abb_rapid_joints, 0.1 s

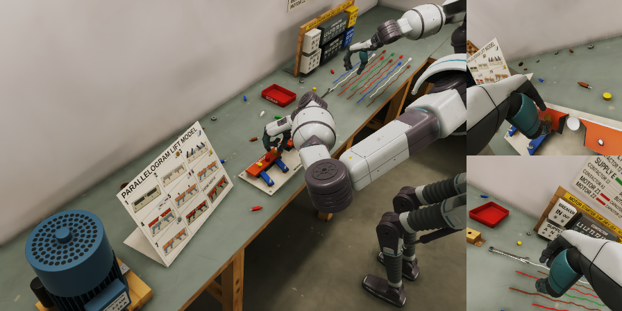R joints 114 79 -99 136 -137 71 -101, 583 -331 154, 0 1 -100, 97 -22 0, 39, tips 21 28 153, 34 87 155, 9 88 154. L joints 77 69 -67 131 32 -93 103, 593 344 81, 2 -2 -100, -73 -68 0, 14, tips 21 -34 153, 23 -83 155, 9 -55 93. Torso joints 421. Base. Camera -5 1363 1085, 47 -58 -67, -78 -63 0
T_ROB_R: MoveAbsJ [114.4,79.2,-99.0,135.6,-136.5,71.0,-100.6], vmax, fine, tool0;
T_ROB_R: g_MoveTo 38.6;
T_ROB_R: Set_thumb [20.9,28.4,153.3];
T_ROB_R: Set_index [33.9,87.2,154.9];
T_ROB_R: Set_middle [9.2,87.5,154.3];
T_ROB_L: MoveAbsJ [77.4,69.2,-67.4,130.8,32.3,-93.4,103.1], vmax, fine, tool0;
T_ROB_L: g_MoveTo 14.2;
T_ROB_L: Set_thumb [21.2,-34.3,153.5];
T_ROB_L: Set_index [22.8,-83.0,154.7];
T_ROB_L: Set_middle [8.8,-54.7,92.9];
Set_torso [421.4];
Set_base [0.0,0.0,0.0];

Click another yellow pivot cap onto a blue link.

T_ROB_R: MoveAbsJ [114.4,79.3,-99.1,135.8,-136.6,71.1,-100.5], vmax, fine, tool0;
T_ROB_R: Set_thumb [21.1,28.3,153.3];
T_ROB_R: Set_index [33.8,87.3,154.9];
T_ROB_R: Set_middle [9.2,87.6,154.3];
T_ROB_L: MoveAbsJ [78.2,68.6,-67.7,130.4,33.1,-95.0,102.2], vmax, fine, tool0;
T_ROB_L: g_MoveTo 7.1;
T_ROB_L: Set_thumb [21.1,-39.3,153.4];
T_ROB_L: Set_index [22.8,-78.3,154.7];
T_ROB_L: Set_middle [8.7,-54.8,93.1];
Set_base [0.0,0.1,0.0];
